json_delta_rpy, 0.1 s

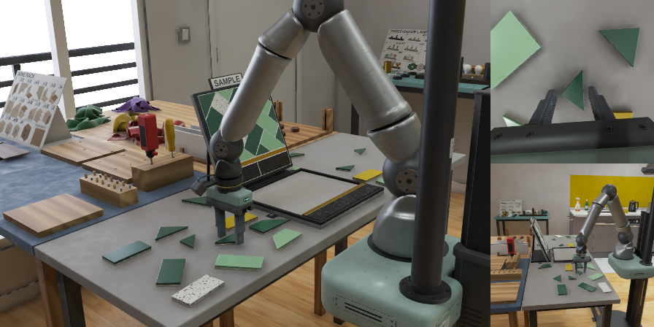R 414 153 19, 0 0 -100, 100 -1 0, 49. Base. Camera -415 991 581, 64 -70 -31, -74 -67 -3

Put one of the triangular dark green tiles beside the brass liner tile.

{"arm": {"grip": 0.08}}
